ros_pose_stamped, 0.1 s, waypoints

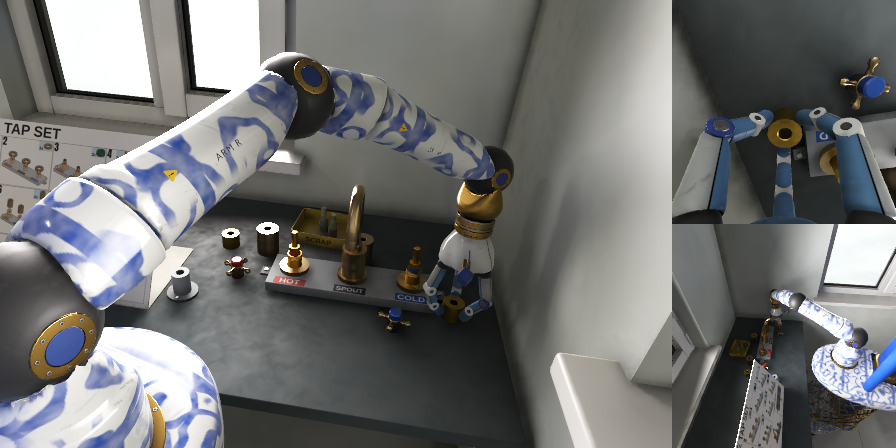R 564 -275 43, -9 -1 -100, 41 91 -5, 30, tips 0 -22 146, 20 13 146, -21 12 146. Base. Camera -78 -299 564, 79 32 -52, 40 -91 6
pose: {position: {x: 0.5640, y: -0.2747, z: 0.0434}, orientation: {x: -0.210, y: -0.976, z: 0.014, w: 0.045}}
gripper: {position: 0.0304}
thumb: {thumb_x: 0.0000, thumb_y: -0.0220, thumb_z: 0.1461}
index: {index_x: 0.0203, index_y: 0.0126, index_z: 0.1457}
middle: {middle_x: -0.0206, middle_y: 0.0116, middle_z: 0.1457}
base: {forward: 0.0000, left: 0.0000, turn_left: 0.000}

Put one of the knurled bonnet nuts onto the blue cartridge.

pose: {position: {x: 0.5812, y: -0.2662, z: 0.0830}, orientation: {x: -0.148, y: -0.988, z: 0.017, w: 0.044}}
gripper: {position: 0.0160}
thumb: {thumb_x: 0.0000, thumb_y: -0.0064, thumb_z: 0.1391}
index: {index_x: 0.0011, index_y: 0.0010, index_z: 0.1353}
middle: {middle_x: -0.0012, middle_y: 0.0006, middle_z: 0.1353}
base: {forward: 0.0000, left: 0.0001, turn_left: 0.000}
